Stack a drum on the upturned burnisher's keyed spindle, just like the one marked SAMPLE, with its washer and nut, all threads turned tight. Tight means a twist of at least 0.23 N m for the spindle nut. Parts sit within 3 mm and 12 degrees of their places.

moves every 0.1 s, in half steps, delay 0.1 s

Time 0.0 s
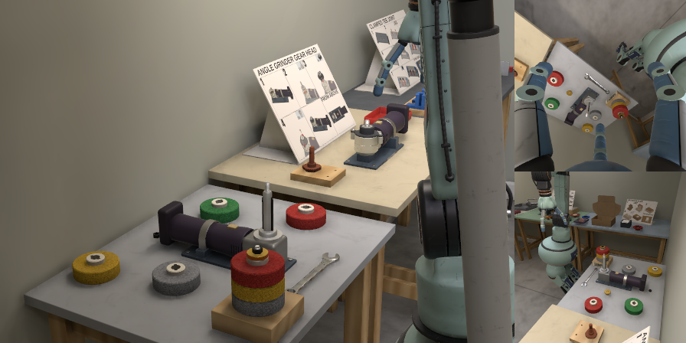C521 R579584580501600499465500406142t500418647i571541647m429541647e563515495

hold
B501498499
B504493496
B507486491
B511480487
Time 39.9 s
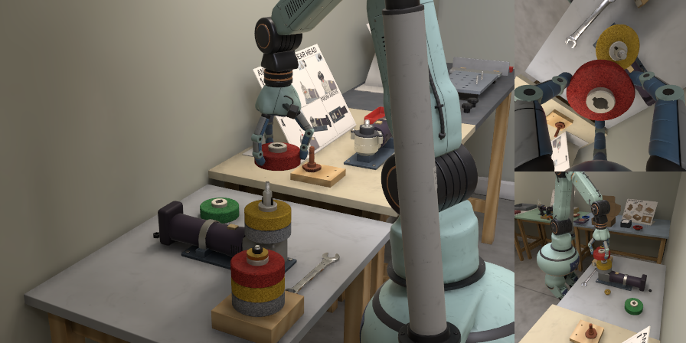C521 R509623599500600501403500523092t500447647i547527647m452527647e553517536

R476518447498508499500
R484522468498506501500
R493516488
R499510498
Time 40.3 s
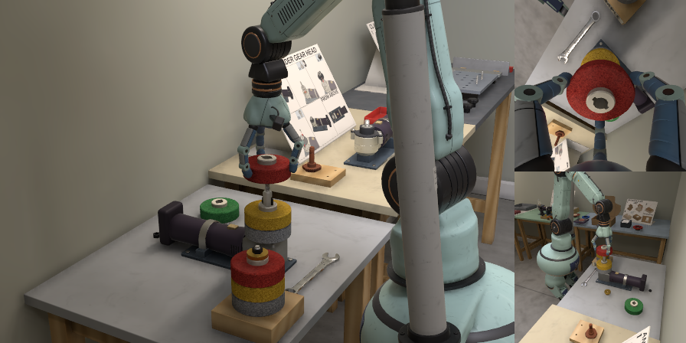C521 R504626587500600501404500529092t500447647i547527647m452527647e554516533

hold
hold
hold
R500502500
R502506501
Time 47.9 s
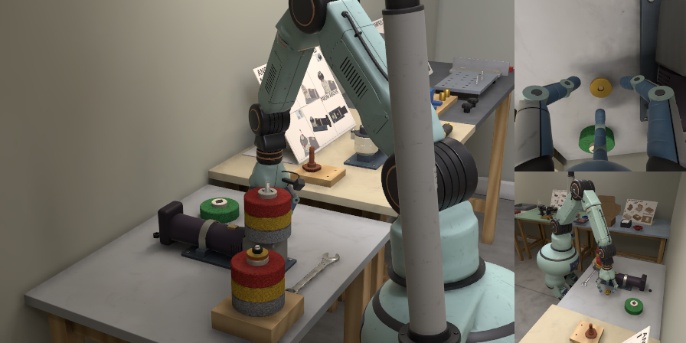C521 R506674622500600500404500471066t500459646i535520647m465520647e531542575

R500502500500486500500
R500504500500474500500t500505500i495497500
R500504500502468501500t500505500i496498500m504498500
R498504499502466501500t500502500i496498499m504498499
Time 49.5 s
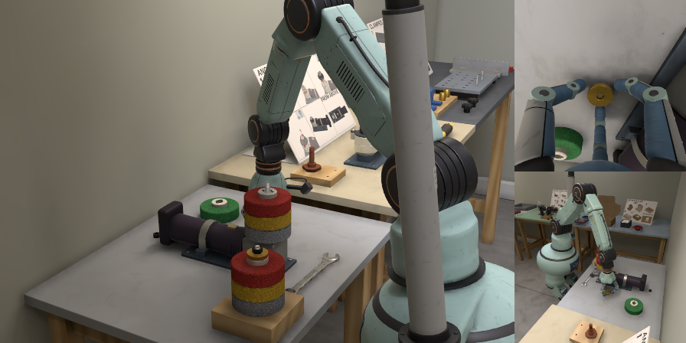C521 R505681623500600500430500429049t500468647i528516646m472516646e529546578

hold
Rt500505500i496498500m504498500
hold
Rt500505500i496498500m504498500
Rt500505500i496498500m504498500
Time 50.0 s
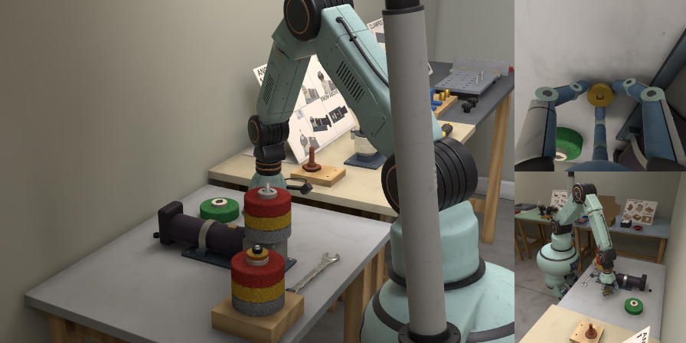C521 R505681623500600500430500429041t500472647i525514646m475514646e529546578

Rt500505500i496498500m504498500
Rt500502500i496498500m500501500
Rt500502499i498499499m502499499
Rt500506498i493496497m508495497
Rt500509497i490494496m511493496
hold
R500498500500502500500
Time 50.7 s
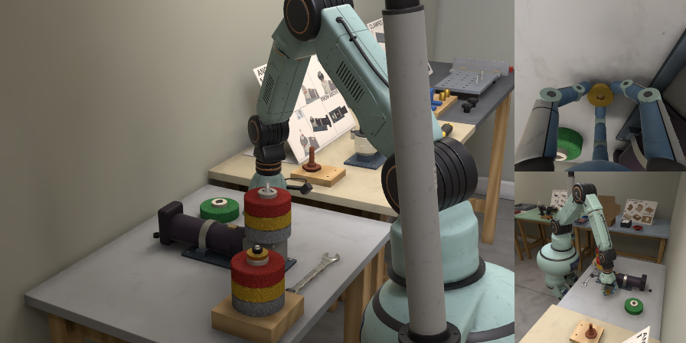C521 R505681623500600500430500429034t500476647i522513646m478513646e529546578

R500488500500514500500
R500474500500530500500
R500456500500542500500
R500436500500550500500
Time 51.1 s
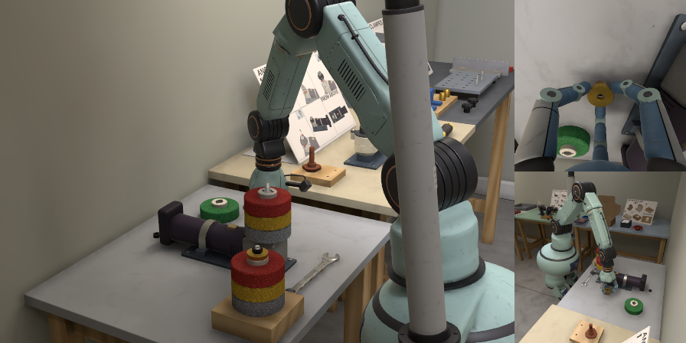C521 R505677622500600500420500440034t500476647i522512646m478513646e529544577

R501414498498556499500t500509496i489494495m512493495
R501396498498560501500t500510495i487493494m513492494
R501392490499560502500t500511496i487492494
R500396479498558499500
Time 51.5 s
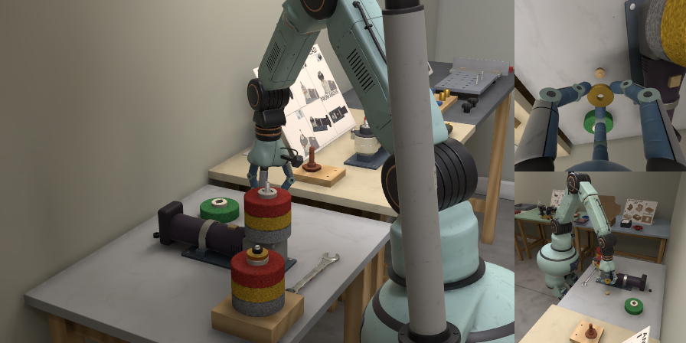C521 R505657622499600500402500479034t500476646i521513646m478513646e535535568

R498404458498556499500
R498414437498550499500
R497432418498540499500
R497448407498532499500
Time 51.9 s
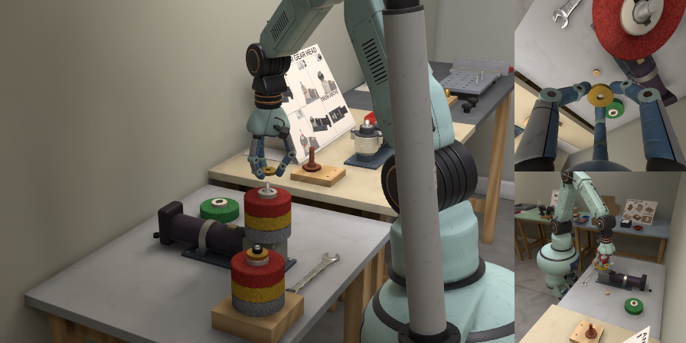C521 R505637611500600501402500519034t500476647i521512646m478513646e542524553

R497460405498518499500
R498470410
R497488426
R498506449
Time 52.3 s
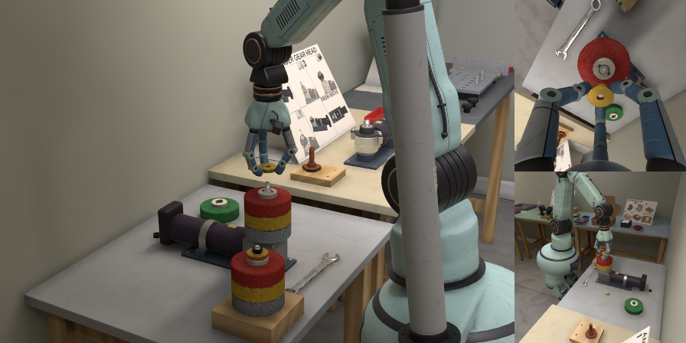C521 R505629592500600501405500530034t500476647i521512646m478513646e551517537

R498512472
R498512491
hold
hold
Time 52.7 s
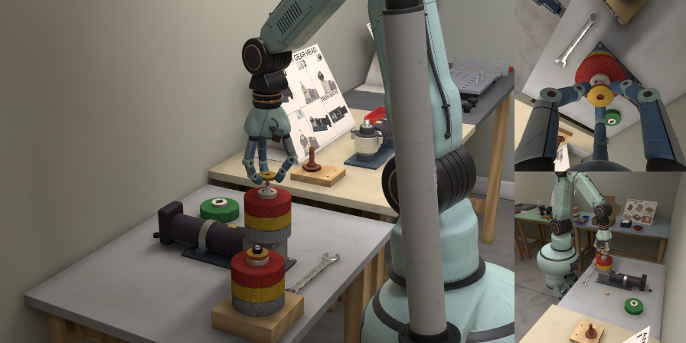C521 R505631587500600500405500530034t500476647i521512646m478513646e552516535

hold
R500502500
R502508501
R502510501
R500512500
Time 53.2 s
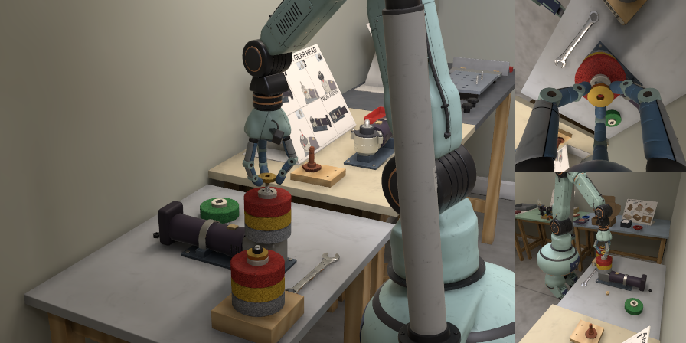C521 R505632587500600500405500530034t500476647i521512646m478513646e552517535

R500512500
R500510500
R500510500
R500510500
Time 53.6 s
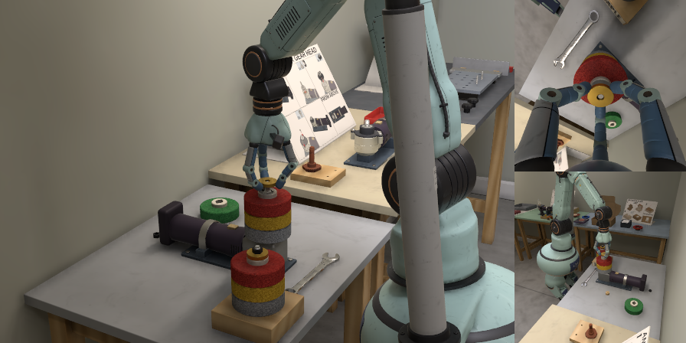C521 R505635587500600500405500530034t500476647i521512646m478513646e551517536

R500510500
R500512500
R500512500
R500510500
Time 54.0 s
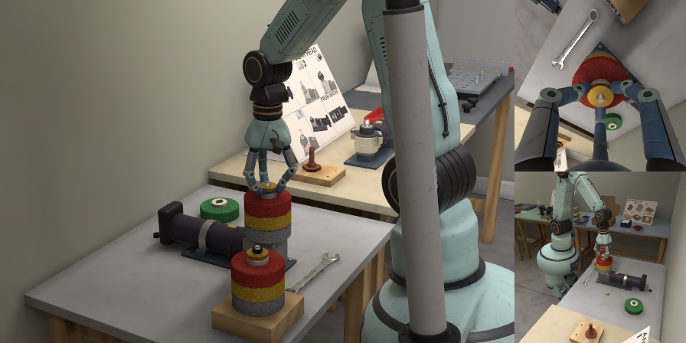C521 R505637587500600500405500530034t500476647i521512646m478513646e550518538

R500508500
hold
hold
Ri487493495m512491495
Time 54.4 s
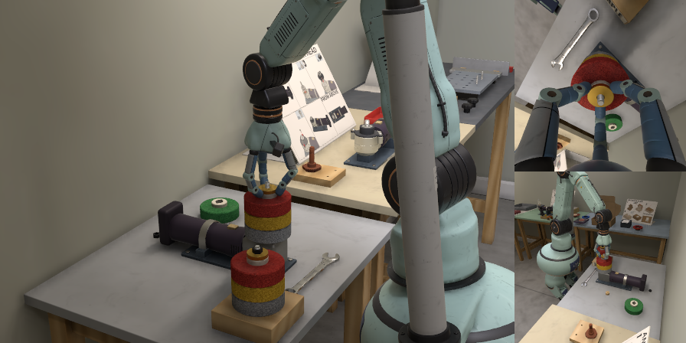C521 R505638587500600500405500530033t500476647i521512646m478513646e549518538

Rt500501500i495498499m504496499
Rt500480505i512508504m485507505
Rt500458504i534520504m467519505
Rt500451500i542524502m461523501
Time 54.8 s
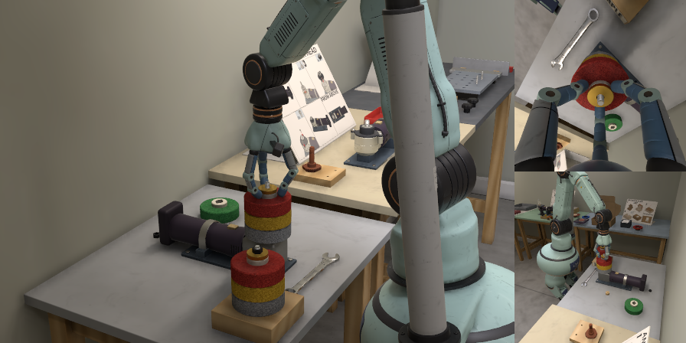C521 R505638587500600500405500530050t500467650i527516649m471516649e549518538

Rt500465497i536520496m465521496
Rt500482496i521512495m478513495
Rt500491497
hold
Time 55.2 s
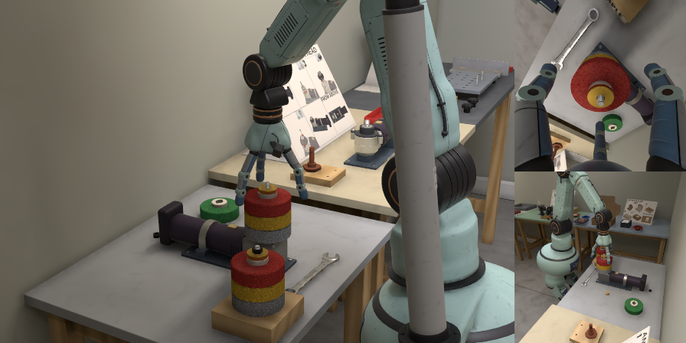C521 R505639587500600500405500530142t500421648i569540648m432539648e549518538

Rt500496498
R500498500500502500500t500505500i495497500m504498500
R500482500500508500500t500514500i490494500m510495500
R498464501500514500500i491495499m509495499
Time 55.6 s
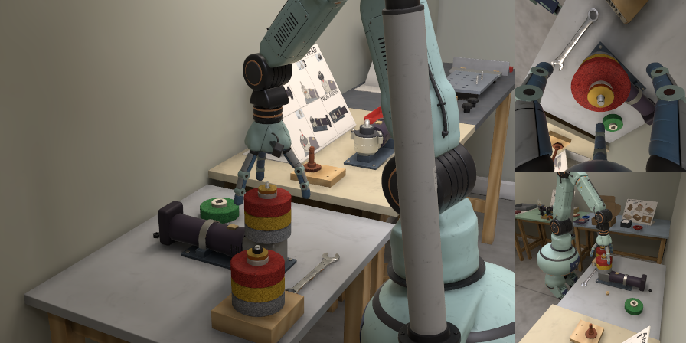C521 R505638587500600500405500531140t500421647i567539647m433539647e549518538

R490446505500520500500t500509499i492495499m508495499
R480438513500524500500t500506499i491495499m509495499
R462452524500526500500t500505500i490494500m510494500
R443476535498528499500t500505500i489494500m511494500
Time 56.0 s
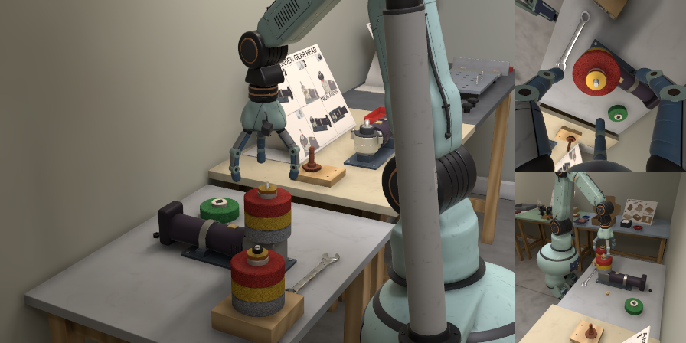C521 R501626589500600501411500546112t500435646i555532646m445532646e552517535

R436498539498530499500t500506500i489494500m511494500
R435510541500532500500t500508500i489494500m510494500
R436516539502532501500t500508500i490494497m510494497
R436518539501534502500t500509500i490494493m510494493
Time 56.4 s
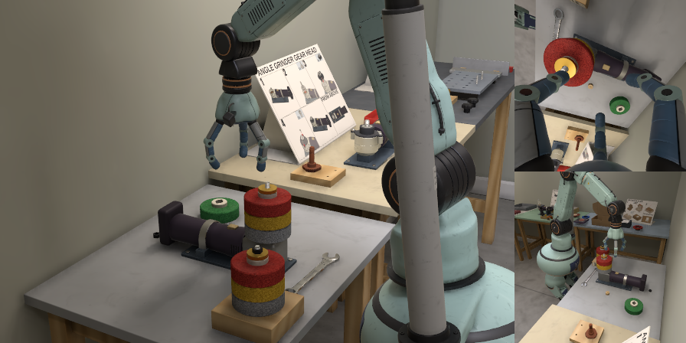C521 R488626597501600500424501565087t500443646i542524646m458524646e544520543

R438518540499536502500t500509500i489493489m511494489
R436518539499536502500t500509499i489493489m511494489
R436520539502534501500t500512493i490494493m510494493
R439520538502534501500t500512490i492496497m508495497
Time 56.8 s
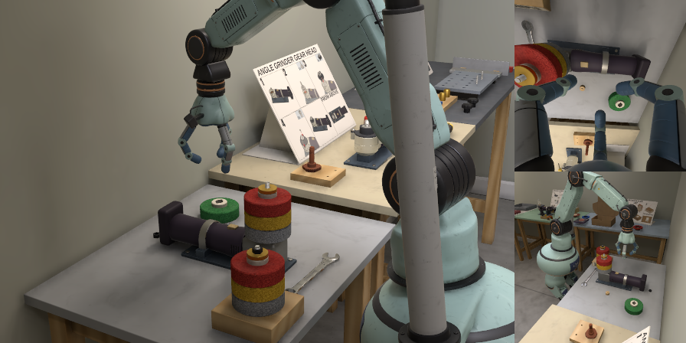C521 R474630606500600500444501583056t500455646i527516634m472516634e533528552

R439522538499536502500t500513488m504498499
R439524538499536502500t500511493m503499500
R439526538501532502500t500508497
R439530538502532501500m501500500
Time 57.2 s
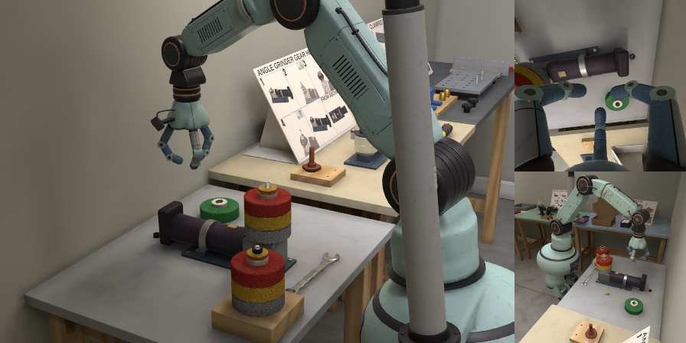C521 R460635614501600499468501595037t500471633i521513633m478513633e522538560

R442536535502532501500t500495502i497498498m503498498
R445540531501528502500t500494501i501500500m500499500
R450546529499526502500t500503499i501500500
R454554528499524502500
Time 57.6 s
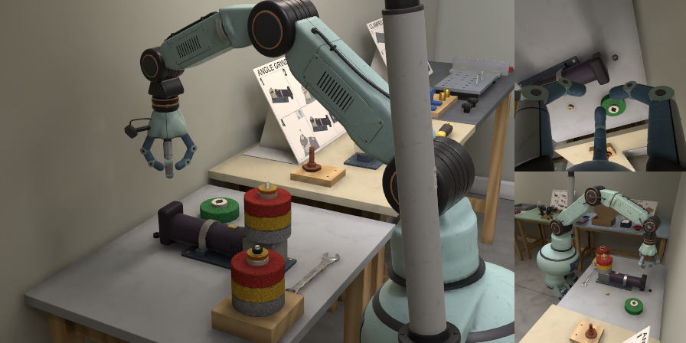C521 R448643621501600500490500600036t500469634i520512632m480512632e512551567

R465554521502520501500
R477548514502516501500
R488534507501510502500
R493520504
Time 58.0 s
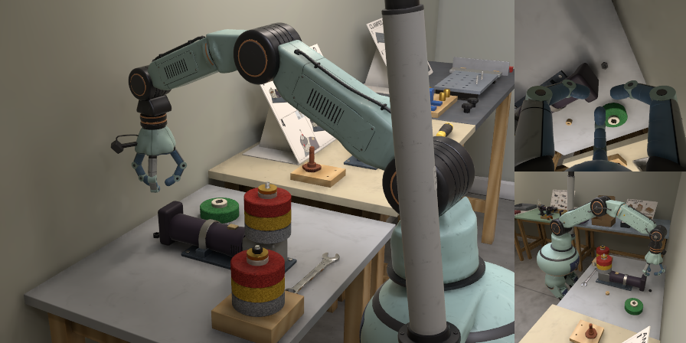C521 R441654625501600500505500600033t500475633i521512632m479512633e505564572

R498510501
hold
hold
R500500500
hold
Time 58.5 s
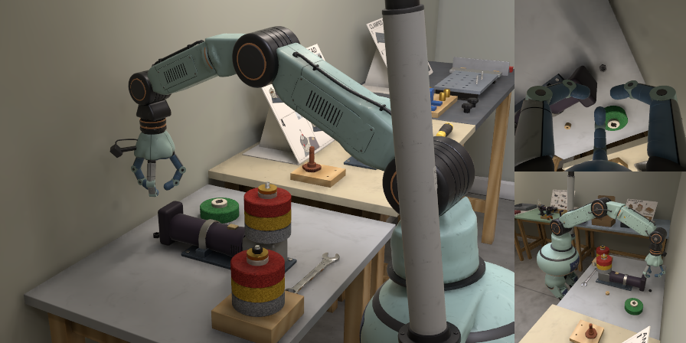C521 R441656626500600500505500600033t500475633i521512632m479512633e505566573

hold
R493508502
R486516506
R481526507
R483534507
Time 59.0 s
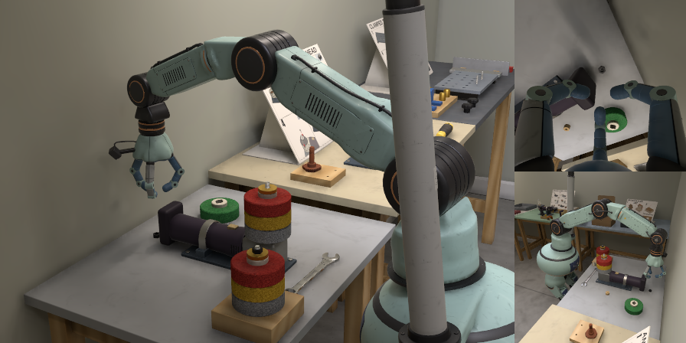C521 R439658626500600500505500600033t500475633i521512632m479512633e504569574

R488540505
R493544502
R496544501
R500542500
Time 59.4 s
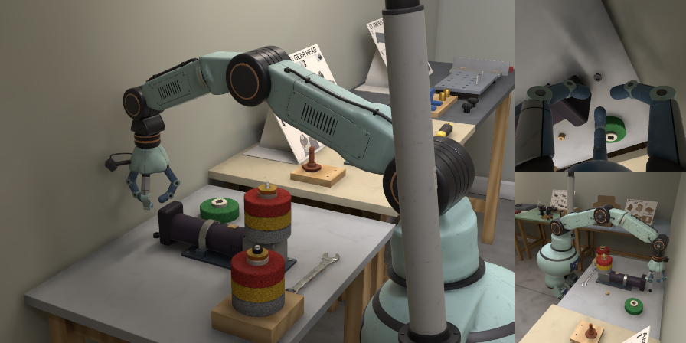C521 R436666627500600500505500600033t500475633i521512632m479512633e501576575

R500544500
R500544500
R500538500
R500528500
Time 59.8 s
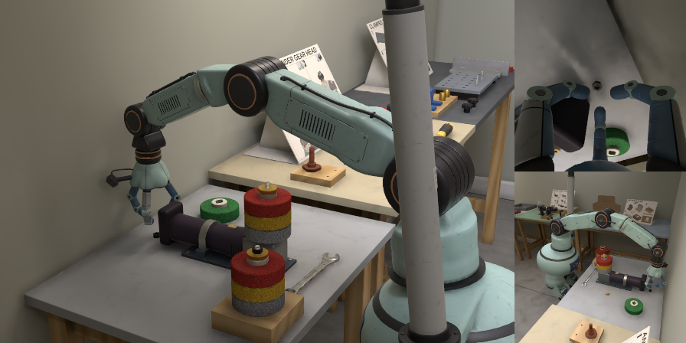C521 R436676627500600500505500600033t500475633i521512632m479512633e500582576

R500518500
R500510500
hold
R500502500
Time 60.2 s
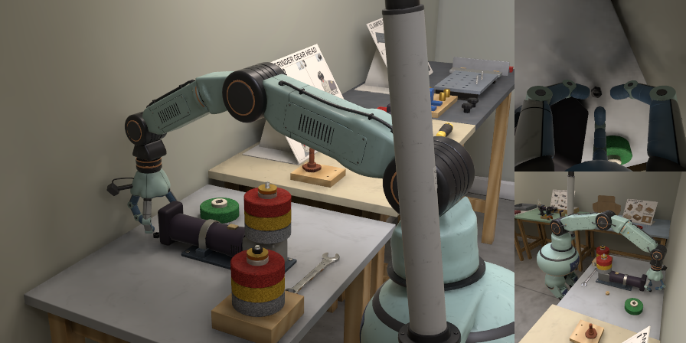C521 R436680627500600500505500600033t500475633i521512632m479512633e499584577

hold
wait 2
R502504499
R504508499
R504508499
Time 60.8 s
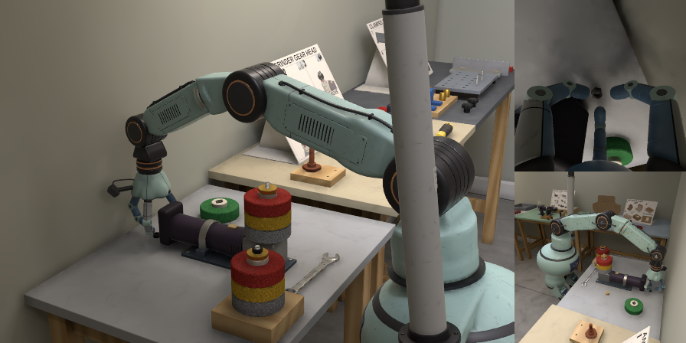C521 R437681627500600500505500600033t500475633i521512632m479512633e499584577

R502508499
R502510499
R502510501
R500510500
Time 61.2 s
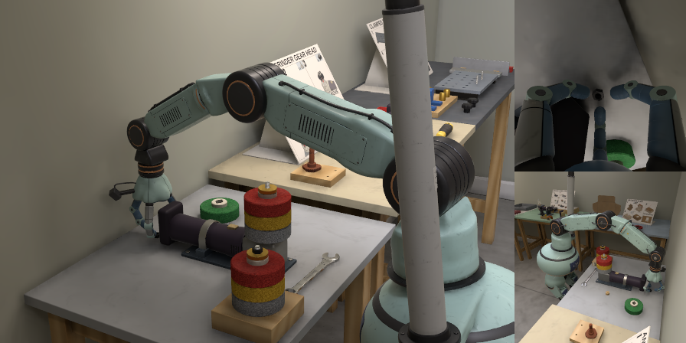C521 R437683627500600500505500600033t500475633i521512632m479512633e499584577

R500510500
R500510500
R500510500
R500510500
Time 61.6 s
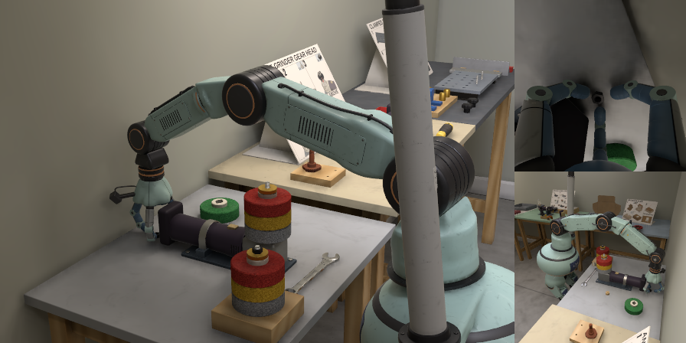C521 R437685627500600500505500600033t500475633i521512632m479512633e499586577

R500500500
hold
hold
hold
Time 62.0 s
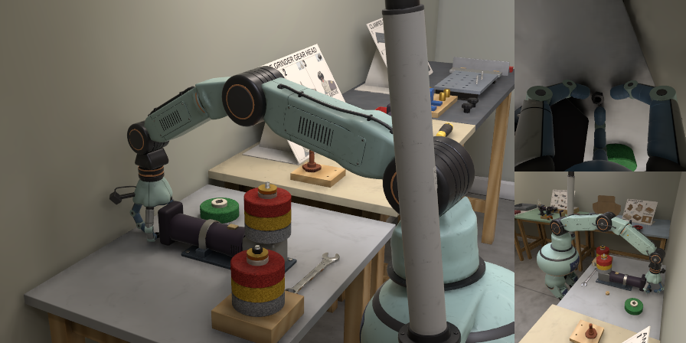C521 R437685627500600500505500600033t500475633i521512632m479512633e499586577

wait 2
Rt500502500i498499501m502499500
Rt500505500i496498501m505498500
Ri496498500
Rt500504500i496498500m504498500
Rt500500499i498499499m502499499
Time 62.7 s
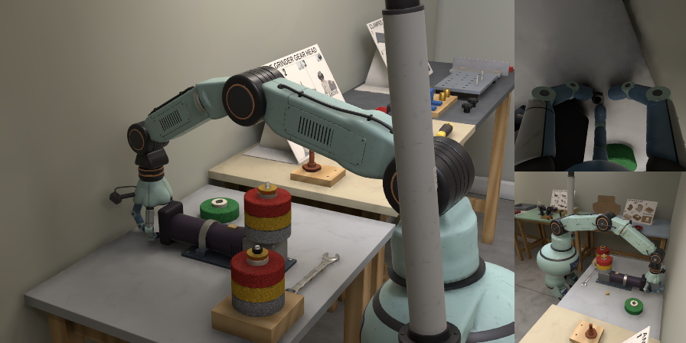C521 R437685627500600500505500600024t500480633i518510633m483510633e499586577

Rt500500499i499499500m501499500
Rt500500499i498499499m502499499
R498500501t500503499i495497498m505497498
R495500503500498500500t500500501i499500500m500499500
R493500504t500502500i498499499m502499499
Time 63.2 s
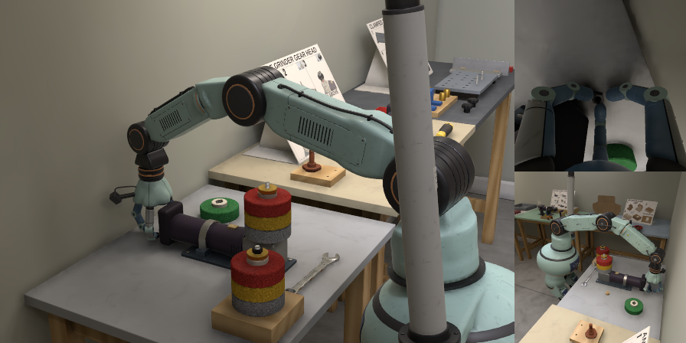C521 R437685627500600500505500600019t500481632i515508632m486508632e499586577

R490500505500498500500t500501501i502501501m498501501
R490500505500498500500
R490500505500498500500
R493500504m499501501
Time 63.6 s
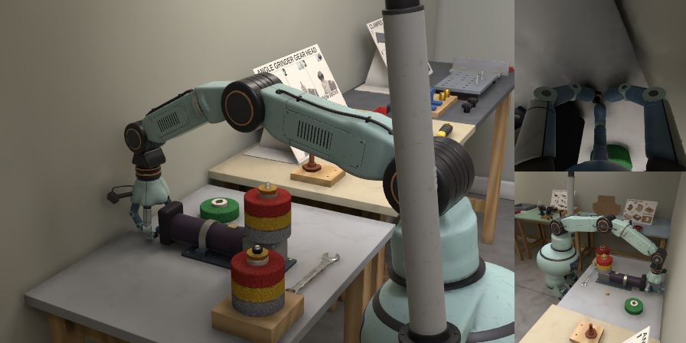C521 R435685628500600500504500600018t500482632i515508632m486508632e498590577

R495502503
R498504501
R502506499
R502508499
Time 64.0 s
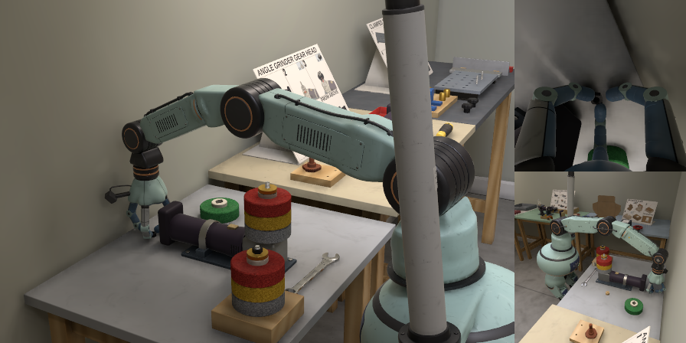C521 R434685629500600500503500600019t500482633i515509632m485509633e498592578

R502508501m499500500
R502508501
R500500500m499500500
Rt500499500
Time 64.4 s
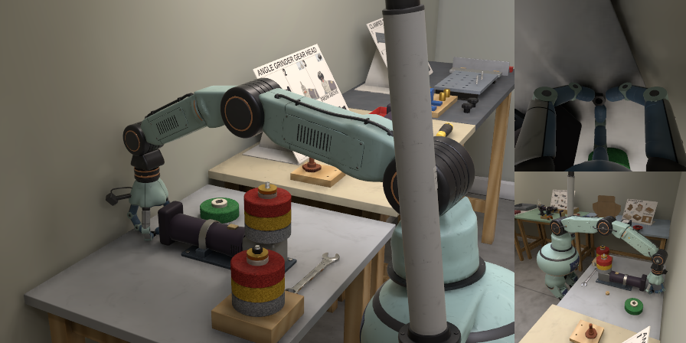C521 R435687629500600500503500600019t500483632i515509632m485509632e498592578

hold
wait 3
Rt500505500i496498500m504498500
hold
Rt500505500i496498500m504498500
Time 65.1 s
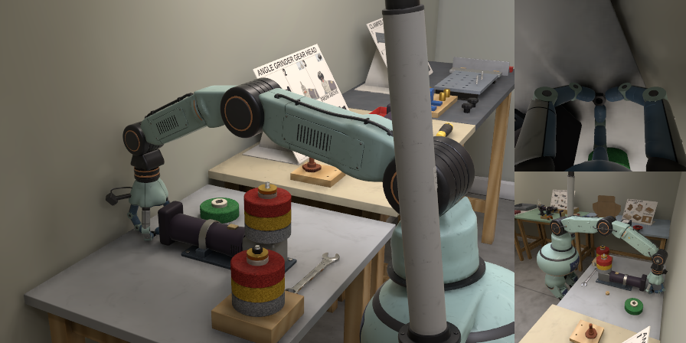C521 R435686629500600500503500600016t500484632i514508632m486508632e498592578

R500502500t500500499i499499499m501499499
Rt500501498i497498497m503498497
Rt500502498i496497497m504497497
R500502500
R500502500i496498498
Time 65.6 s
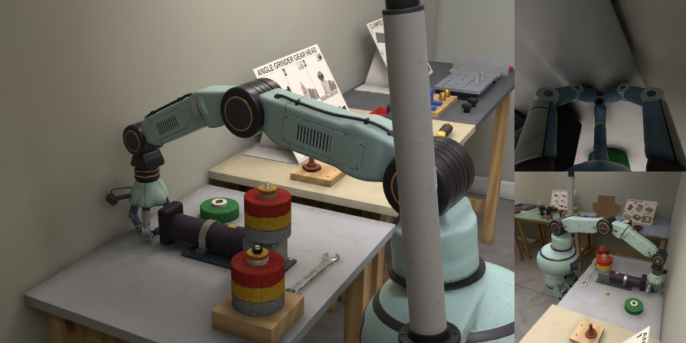C521 R435687629500600500503500600014t500485632i513507632m487508632e498592578

Rm503498498
hold
R500504500
hold
R500502500
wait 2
R500496500
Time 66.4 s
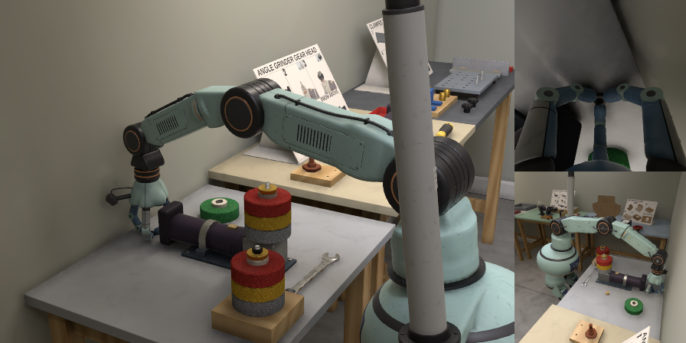C521 R435687629500600500503500600013t500485632i512507632m487507632e498592578

R500488500
R500476500
R502466499
R502454499
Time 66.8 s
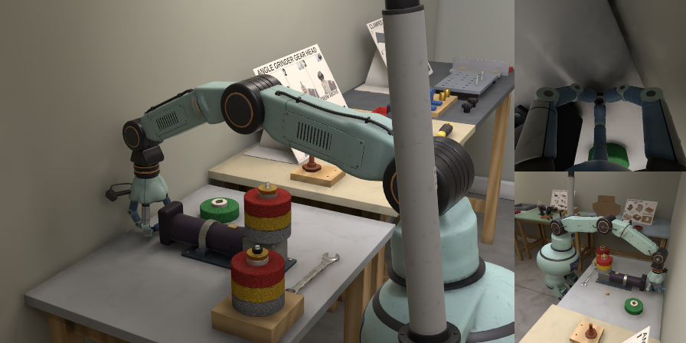C521 R435683629500600500503500600013t500485632i512507632m487507632e498590578

R500442500
R500432500
R502426499500498500500
R503424497500486500500
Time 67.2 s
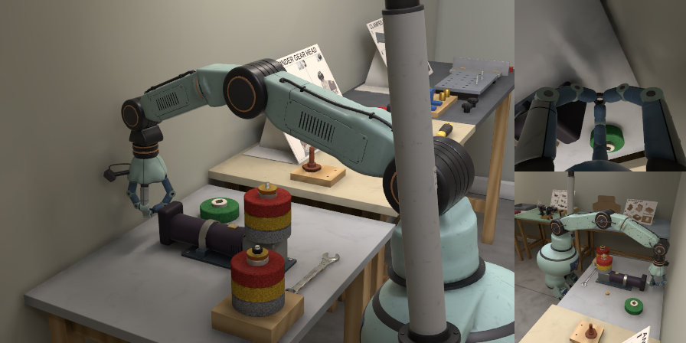C521 R435670629500600500503500600013t500485632i512507632m487507632e500582576

R503424497500474500500
R510422495500462500500
R517424491500450500500
R528430483501440498500
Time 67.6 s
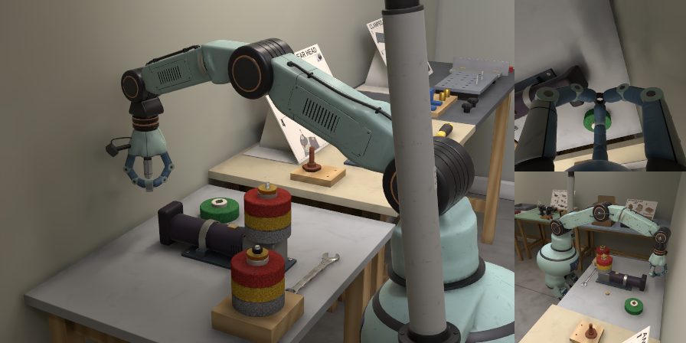C521 R437653628499600500480500598013t500485632i512507632m487507632e502572574

R538438478501434498500
R546446472500430500500
R553456470500426500500
R558462467501420498500
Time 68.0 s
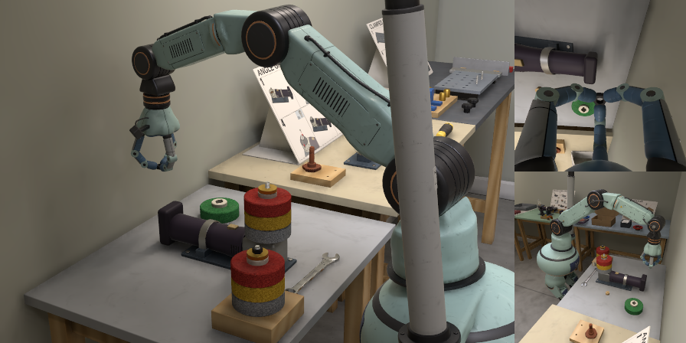C521 R445640622499600501435499576013t500485632i512507632m487507632e509556569

R561468464501418498500
R563470465499414498500
R565470463499410498500
R563472463501410498500
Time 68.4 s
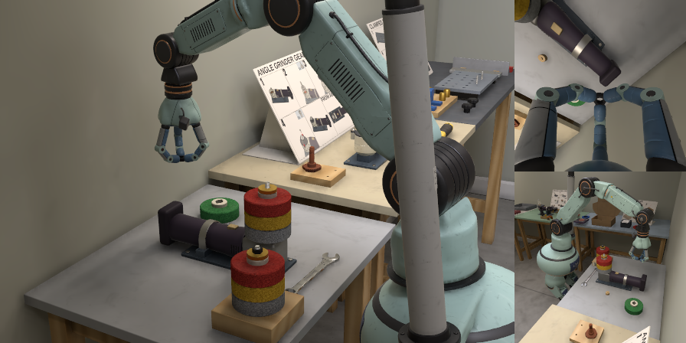C521 R459633615499600500402499521013t500485632i512507632m487507632e519541562

R561476462501410498500
R563478463501408498500
R563480463501408498500
R566484461501410498500
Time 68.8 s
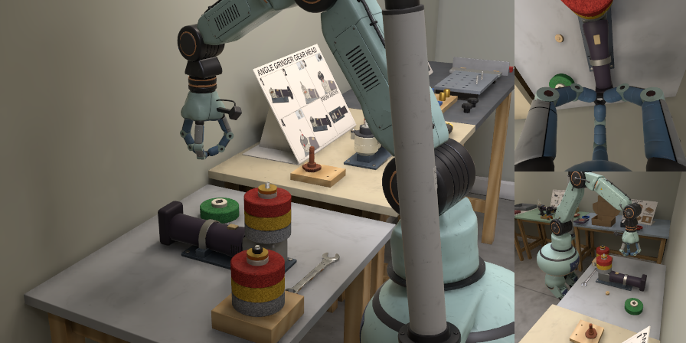C521 R473628606499600501411500455013t500485632i512507632m487507632e530529554

R566488459501412498500
R565492459501412498500
R565496459501414498500
R566500459499420498500
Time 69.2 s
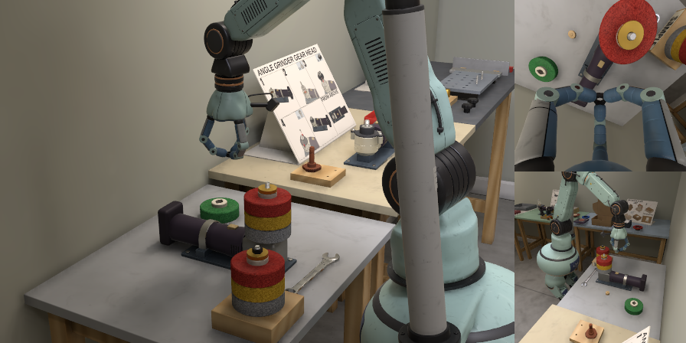C521 R487625598499600501458501409013t500485632i512507632m487507632e541522545

R565502459498424499500
R557506463500428500500
R549510469501434498500
R536516477501442498500
